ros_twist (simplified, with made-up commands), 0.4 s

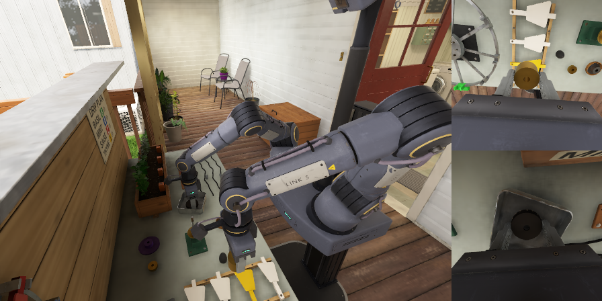R 512 -179 18, 0 -1 -100, 1 -100 1, 56. L 455 235 191, 0 -1 -100, -1 -100 1, 45. Base. Camera 568 536 690, -26 -83 -50, -95 31 -3

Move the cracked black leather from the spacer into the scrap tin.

right_twist: {linear: {x: 0.001, y: -0.001, z: 0.002}, angular: {x: 0.00, y: 0.00, z: 0.00}}
right_gripper: {position: 0.071}
left_twist: {linear: {x: 0.000, y: 0.000, z: 0.000}, angular: {x: 0.00, y: 0.00, z: 0.00}}
left_gripper: {position: 0.035}
cmd_vel: {linear: {x: 0.000, y: 0.000}, angular: {z: 0.000}}
